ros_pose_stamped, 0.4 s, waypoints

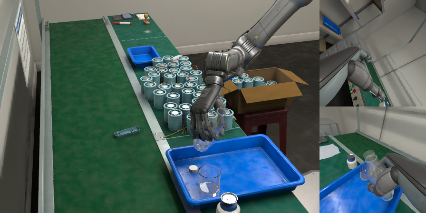R 675 -407 170, 15 41 -90, 94 -33 1, 21, tips 18 35 146, 25 69 147, 5 77 148, -15 87 144, -33 106 130. L 685 376 276, 37 -92 9, -93 -37 2, 114, tips 18 13 147, 25 -124 148, 5 -124 149, -15 -125 145, -33 -123 122. Camera 1721 24 894, -75 -46 -48, -52 86 -2
right_pose: {position: {x: 0.6745, y: -0.4071, z: 0.1696}, orientation: {x: -0.794, y: -0.564, z: -0.186, w: 0.129}}
right_gripper: {position: 0.0206}
right_thumb: {thumb_x: 0.0180, thumb_y: 0.0347, thumb_z: 0.1457}
right_index: {index_x: 0.0251, index_y: 0.0695, index_z: 0.1471}
right_middle: {middle_x: 0.0048, middle_y: 0.0769, middle_z: 0.1483}
right_ring: {ring_x: -0.0146, ring_y: 0.0872, ring_z: 0.1439}
right_little: {little_x: -0.0331, little_y: 0.1064, little_z: 0.1299}
left_pose: {position: {x: 0.6848, y: 0.3764, z: 0.2765}, orientation: {x: 0.563, y: -0.372, z: 0.608, w: 0.419}}
left_gripper: {position: 0.1142}
left_thumb: {thumb_x: 0.0179, thumb_y: 0.0126, thumb_z: 0.1470}
left_index: {index_x: 0.0251, index_y: -0.1241, index_z: 0.1484}
left_middle: {middle_x: 0.0047, middle_y: -0.1245, middle_z: 0.1491}
left_ring: {ring_x: -0.0149, ring_y: -0.1253, ring_z: 0.1447}
left_little: {little_x: -0.0334, little_y: -0.1230, little_z: 0.1224}

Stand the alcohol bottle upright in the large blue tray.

right_pose: {position: {x: 0.6459, y: -0.3662, z: 0.1873}, orientation: {x: -0.667, y: -0.626, z: -0.292, w: 0.278}}
right_gripper: {position: 0.0058}
right_thumb: {thumb_x: 0.0197, thumb_y: 0.0529, thumb_z: 0.1406}
right_index: {index_x: 0.0246, index_y: 0.0615, index_z: 0.1447}
right_middle: {middle_x: 0.0050, middle_y: 0.0725, middle_z: 0.1464}
right_ring: {ring_x: -0.0145, ring_y: 0.0852, ring_z: 0.1436}
right_little: {little_x: -0.0323, little_y: 0.1070, little_z: 0.1299}
left_pose: {position: {x: 0.6849, y: 0.3763, z: 0.2765}, orientation: {x: 0.563, y: -0.372, z: 0.609, w: 0.418}}
